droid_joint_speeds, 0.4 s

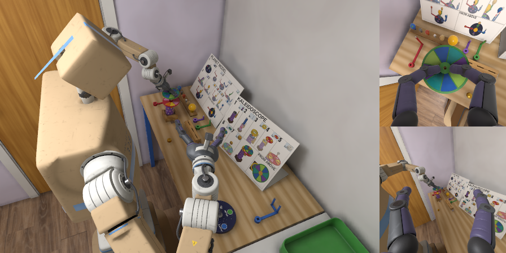R joints 27 62 -4 143 -39 11 -165, 325 -124 532, 33 94 -7, 92 -34 -21, 126, tips 0 -74 146, 0 74 147. L joints 93 72 -111 120 -63 -43 -112, 401 481 221, 49 30 -82, 46 -89 -5, 16, tips 0 21 130, 0 -11 131. Torso joints 616. Base. Camera 85 -648 1098, 26 67 -70, 94 -34 2

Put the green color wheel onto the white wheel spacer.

[0.00, 0.00, 0.00, 0.00, 0.00, 0.00, 0.00, 0.00, 0.000, 0.000, 0.000, 0.000, 0.000, 0.000, 0.00, -0.01, 0.00, 0.01, -0.02, -0.01, 0.04, 0.99, 0.000, 0.000, 0.000, 0.000, 0.000, 0.000, 0.000, 0.000, 0.000, 0.000]
